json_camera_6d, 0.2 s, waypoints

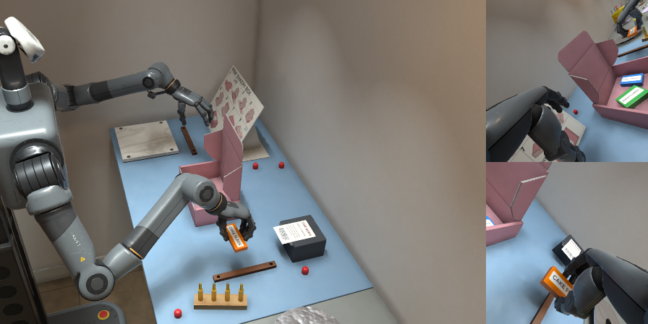R -23 210 1479, 3 87 50, 90 -24 37, 35, tips 17 19 124, 26 70 125, 6 70 125, -14 66 121. L -175 -150 1869, 21 82 53, -93 0 37, 83, tips 16 4 123, 28 -96 125, 6 -97 124, -17 -96 121. Base. Camera 2059, 4 -80 -60
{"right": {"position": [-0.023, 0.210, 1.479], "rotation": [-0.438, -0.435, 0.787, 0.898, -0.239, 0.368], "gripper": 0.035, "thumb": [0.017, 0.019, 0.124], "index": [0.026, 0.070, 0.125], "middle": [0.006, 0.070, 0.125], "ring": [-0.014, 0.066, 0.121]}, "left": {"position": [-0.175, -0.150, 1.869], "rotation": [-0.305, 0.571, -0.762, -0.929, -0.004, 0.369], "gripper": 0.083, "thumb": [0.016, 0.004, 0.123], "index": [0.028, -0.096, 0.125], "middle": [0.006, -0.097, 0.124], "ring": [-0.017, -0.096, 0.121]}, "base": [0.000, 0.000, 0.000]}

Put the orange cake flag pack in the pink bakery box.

{"right": {"position": [-0.066, 0.194, 1.500], "rotation": [-0.435, -0.440, 0.786, 0.900, -0.234, 0.367], "gripper": 0.020, "thumb": [0.017, 0.029, 0.123], "index": [0.026, 0.064, 0.124], "middle": [0.006, 0.065, 0.123], "ring": [-0.014, 0.066, 0.121]}, "left": {"position": [-0.175, -0.150, 1.869], "rotation": [-0.307, 0.570, -0.763, -0.929, -0.005, 0.370], "gripper": 0.084, "thumb": [0.017, 0.004, 0.123], "index": [0.028, -0.096, 0.125], "middle": [0.006, -0.097, 0.124], "ring": [-0.017, -0.096, 0.121]}, "base": [0.000, 0.000, -0.001]}
